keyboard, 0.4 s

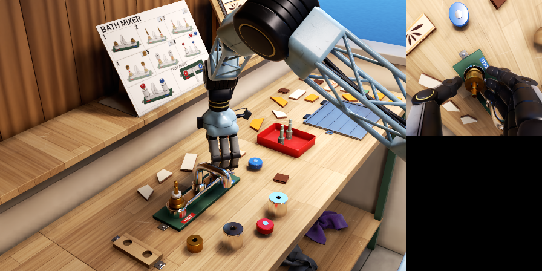R 35 734 1153, -1 100 0, 30 0 -95, 51, tips 0 -38 176, 30 34 178, 0 36 178, -30 35 178. Camera 820, -1 49 87, 100 2 0

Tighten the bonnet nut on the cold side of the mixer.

> q39 x1 ring 0 1 1
